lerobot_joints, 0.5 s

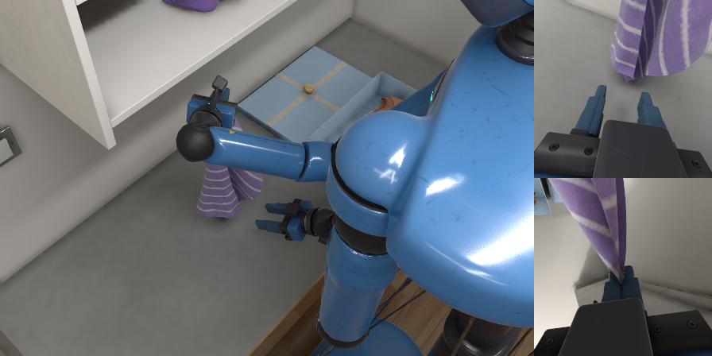R joints -44 37 74 -76 -110 -101, 583 -9 433, 47 -82 -34, 88 47 8, 6. L joints -58 -5 79 -68 -67 97, 433 10 114, 87 22 -44, 24 -97 0, 45. Torso joints 836. Base. Camera -82 649 1333, 39 -48 -79, -77 -64 1
{"right_j1.pos": -44.3, "right_j2.pos": 36.7, "right_j3.pos": 74.1, "right_j4.pos": -75.5, "right_j5.pos": -109.8, "right_j6.pos": -101.0, "right_grip.pos": 6, "left_j1.pos": -57.9, "left_j2.pos": -5.2, "left_j3.pos": 79.3, "left_j4.pos": -67.8, "left_j5.pos": -67.2, "left_j6.pos": 97.3, "left_grip.pos": 48, "t1.pos": 835.9, "forward.pos": 0.0, "left.pos": 0.0, "turn_left.pos": 0.0}

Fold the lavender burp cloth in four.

{"right_j1.pos": -44.3, "right_j2.pos": 36.7, "right_j3.pos": 74.1, "right_j4.pos": -75.5, "right_j5.pos": -109.8, "right_j6.pos": -101.0, "right_grip.pos": 0, "left_j1.pos": -57.9, "left_j2.pos": -5.2, "left_j3.pos": 79.3, "left_j4.pos": -67.8, "left_j5.pos": -67.2, "left_j6.pos": 97.3, "left_grip.pos": 48, "t1.pos": 835.9, "forward.pos": 0.0, "left.pos": -0.1, "turn_left.pos": 0.0}
